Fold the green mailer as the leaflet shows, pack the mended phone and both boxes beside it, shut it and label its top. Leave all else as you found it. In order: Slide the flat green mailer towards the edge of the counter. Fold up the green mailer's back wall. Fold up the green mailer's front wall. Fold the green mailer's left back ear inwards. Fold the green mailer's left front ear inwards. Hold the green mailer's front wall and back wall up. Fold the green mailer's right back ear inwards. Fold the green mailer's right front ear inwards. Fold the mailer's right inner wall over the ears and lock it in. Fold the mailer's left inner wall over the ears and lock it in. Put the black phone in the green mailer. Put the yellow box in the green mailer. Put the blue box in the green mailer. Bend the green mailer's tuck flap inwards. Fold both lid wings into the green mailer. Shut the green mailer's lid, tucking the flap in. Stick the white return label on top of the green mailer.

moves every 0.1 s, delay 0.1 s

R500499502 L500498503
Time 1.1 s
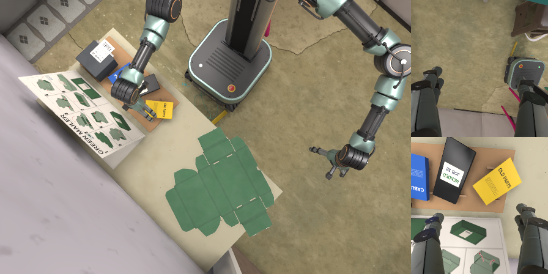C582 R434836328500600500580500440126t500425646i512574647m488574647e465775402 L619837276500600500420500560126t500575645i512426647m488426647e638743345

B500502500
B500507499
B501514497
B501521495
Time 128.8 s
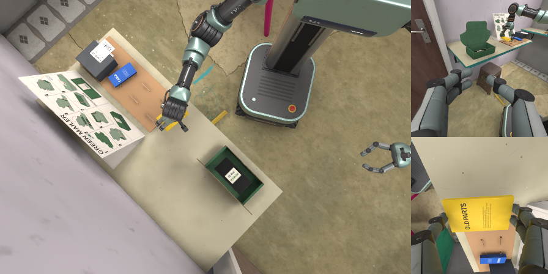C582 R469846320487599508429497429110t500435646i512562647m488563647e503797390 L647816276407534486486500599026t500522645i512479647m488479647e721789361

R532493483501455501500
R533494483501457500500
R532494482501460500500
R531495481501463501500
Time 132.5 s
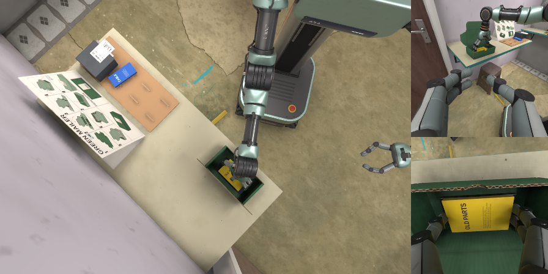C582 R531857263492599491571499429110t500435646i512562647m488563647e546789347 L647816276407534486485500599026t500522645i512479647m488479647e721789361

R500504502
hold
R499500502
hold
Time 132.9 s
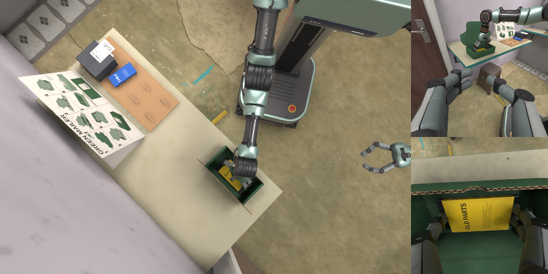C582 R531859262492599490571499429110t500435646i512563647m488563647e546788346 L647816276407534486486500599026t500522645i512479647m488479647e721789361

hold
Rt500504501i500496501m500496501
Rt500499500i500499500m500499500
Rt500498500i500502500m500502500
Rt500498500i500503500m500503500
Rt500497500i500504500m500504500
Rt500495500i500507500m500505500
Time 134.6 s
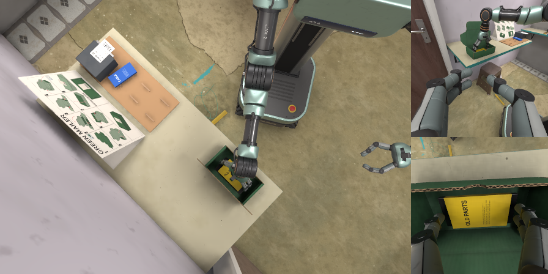C582 R531856262492599490571499429126t500427645i512571647m488571647e546789347 L647816276407534487486500599026t500522645i512479647m488479647e721789361

R500475502
R499476502
R493480508500501501500
R483485520499501502500
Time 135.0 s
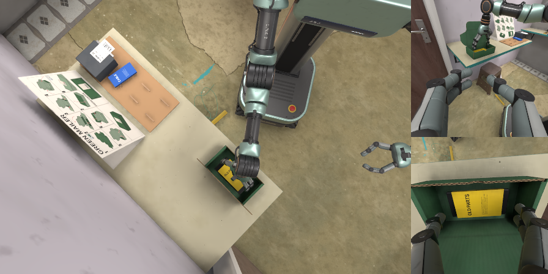C582 R531846263492599490571498429126t500428646i512571647m488571647e547790347 L647816276407534487486500599026t500522645i512479647m488479647e721789361

R474490533498502502500
R467491542497502502500
R465494544498505502500
R466497542499509501500
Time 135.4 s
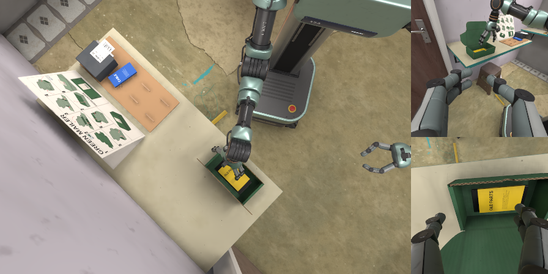C582 R519842276489599487569498427126t500428646i512571647m488571647e544799358 L647816276407534487486500599026t500522645i512479647m488479647e721789361

R467499540500513501500
R468500539501515500500
R467500540501517500500
R465499541500518500500
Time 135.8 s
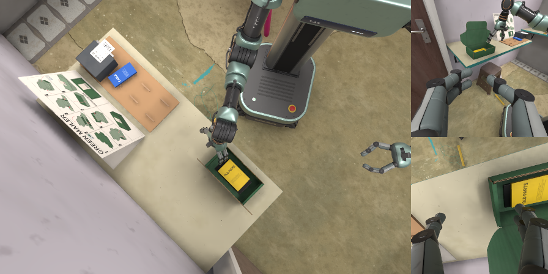C582 R506842293486598489554499416126t500428646i512571647m488571647e534805372 L647816276407534487486500599026t500522645i512479647m488479647e721789361

R461500541500519500500
R456500539500520500500
R451501540500521500500
R447502542500523500500
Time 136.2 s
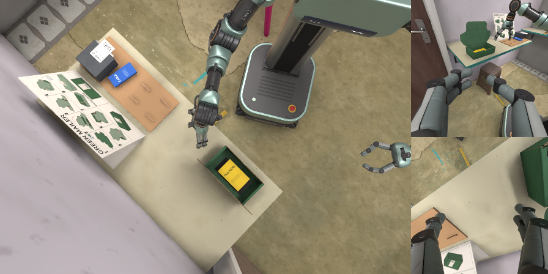C582 R488842309483598494528498404125t500428646i512571647m488571647e518805386 L647816276407534487486500599026t500522645i512479647m488479647e721789361

R445502544500525500500
R443502546500526500500
R441502547500527500500
R442501546500528500500
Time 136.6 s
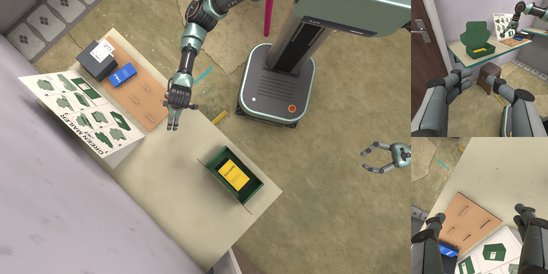C582 R465843328482598500492499400125t500428646i512571647m488571647e497794403 L647816276407534487486500599026t500522645i512479647m488479647e721789361

R442502546501529500500
R444502545501528501500
R446502543500526501500
R450501540500524501500
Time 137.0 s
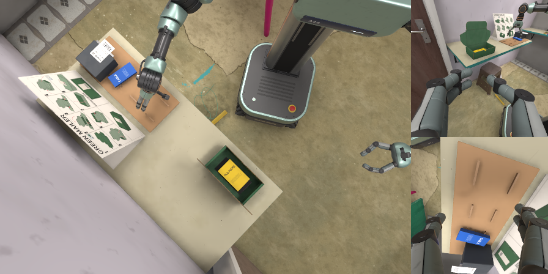C582 R441844346483598508453499412125t500428646i512571647m488571647e484779413 L646816276407534486486500599026t500522645i512479647m488479647e721789361

R452501538500523501500
R457502534500520501500
R463501529500517501500
R470501525500515500500
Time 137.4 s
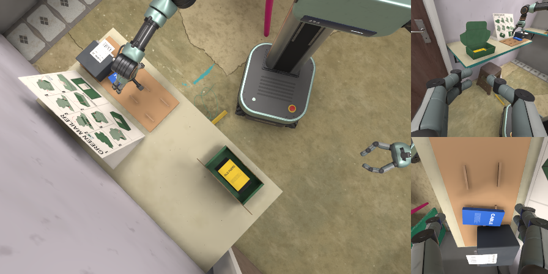C582 R421846361486598513428499431125t500428646i512571647m488571647e479771414 L646816276407534486485500599026t500522645i512479647m488479647e721789361

R479500518500510500500
R491500509
hold
hold
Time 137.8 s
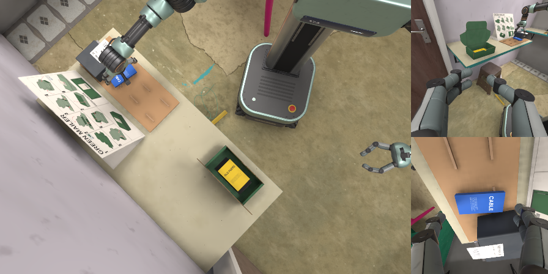C582 R413846367488598514420499440125t500428646i512571647m488571647e479771410 L646816276407534486485500599026t500522645i512479647m488479647e721789361

R502498501500500501500
hold
R500502500t500499500i500501500m500501500
R498507499
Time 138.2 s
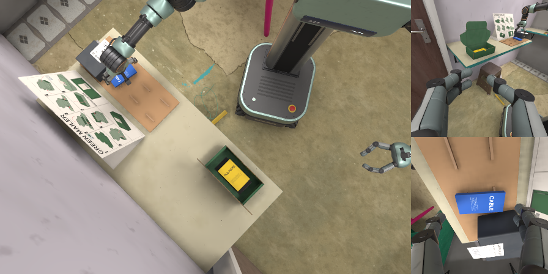C582 R414846367487598514420498440126t500428646i512571647m488571647e479771411 L646816276407534486486500599026t500522645i512479647m488479647e721789361

R498513499
R499516499
R500516499
R500514500
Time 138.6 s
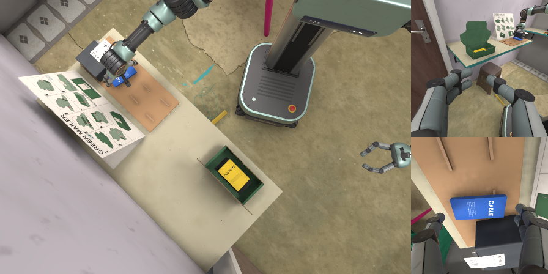C582 R413852366488598514420499440126t500427646i512572646m488572647e480774407 L646816276407535486485500599026t500522645i512479647m488479647e721789361

R500513501
R501511501
R501508501
R501503501500499500500
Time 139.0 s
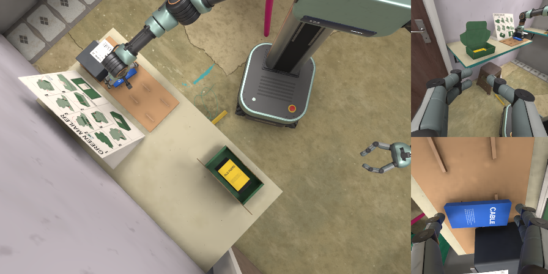C582 R413858366488598514420499440126t500427646i512572646m488572647e482777402 L646816276407534486485500599026t500522645i512479647m488479647e721789361

hold
hold
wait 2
R501498501
hold
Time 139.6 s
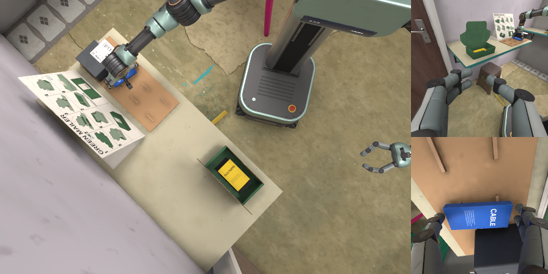C582 R413858366488598514420499439126t500427646i512572646m488572647e482777402 L646816276407534486486500599026t500522645i512479647m488479647e721789361

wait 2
Rt500504500i500495500m500495500
hold
Rt500504500i500495500m500496500
Rt500503500i500495500m500496500
Rt500503500i500495500m500496500
Ri500495500m500496500
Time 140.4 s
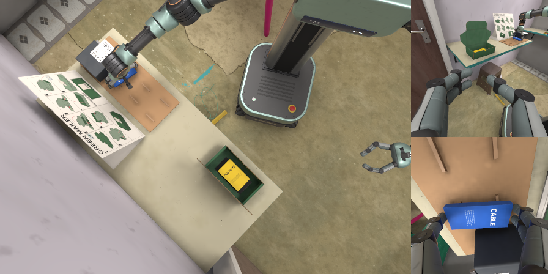C582 R413858366488598514420499439115t500433646i512564647m488565647e482777402 L646816276407534486486500599026t500522645i512479647m488479647e721789361

Rt500503500i500495500m500496500
Rt500501500i500501500m500496500
Rt500498500i500501500m500496500
Rt500502500i500498500m500501500
Rt500507501i500494501m500498501
Rt500511502i500492501m500496501
Rt500510502i500492501m500493501
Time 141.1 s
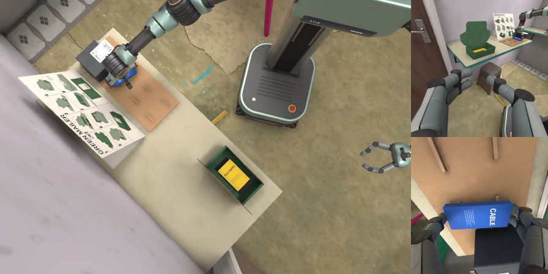C582 R413858366488598514420499439110t500434646i512561647m488562647e482777402 L646816276407534486486500599026t500522645i512479647m488479647e721789361

Ri500490501m500492501
Rt500509501
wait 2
R501493501
R501487501
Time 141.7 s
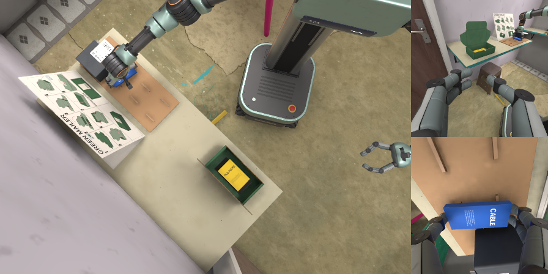C582 R413858366488598514420499440107t500436646i512560646m488560647e482777403 L646816276407534486486500599026t500522645i512479647m488479647e721789361

R501483501
R502483500
R511486494500496500500
R520489487500492500500
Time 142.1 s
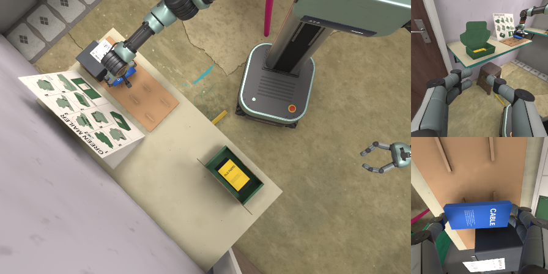C582 R413852366487598514421499439107t500436646i512560646m488560647e481775406 L646816276407534486486500599026t500522645i512479647m488479647e721789361

R529491480500488500500
R533491477500486500500
R538492473500483499500
R541492470499481499500
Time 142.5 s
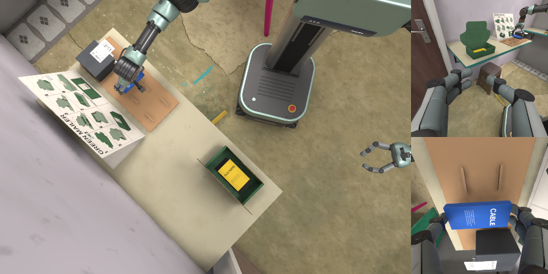C582 R425849357485598512433499426107t500436646i512560646m488560647e481775412 L646816276407534486486500599026t500522645i512479647m488479647e721789361

R544493468500479499500
R547493466500478499500
R550493463500477499500
R551492463499477500500
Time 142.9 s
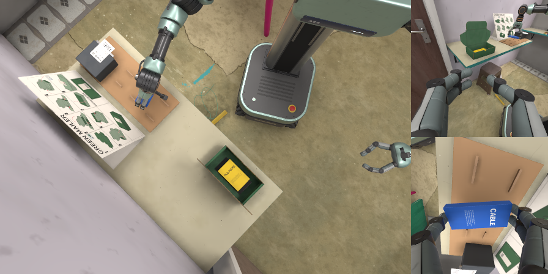C582 R447846341483598506463499407107t500436646i512560646m488560647e486782411 L646816276407534486485500599026t500522645i512479647m488479647e721789361

R553493461499476500500
R553494461500475499500
R553494461500475499500
R553495461500476499500
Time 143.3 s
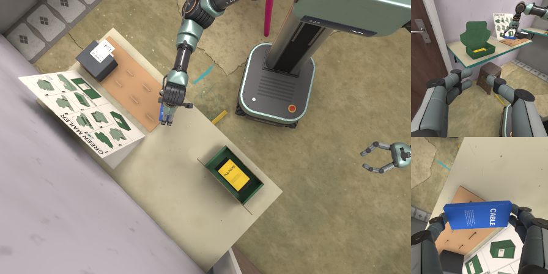C582 R469844324482598499498499400107t500436646i512560646m488560647e498795401 L647816276407534486485500599026t500522645i512479647m488479647e721789361

R551495462500478500500
R551495462500478500500
R549496464500479500500
R546497465499481499500
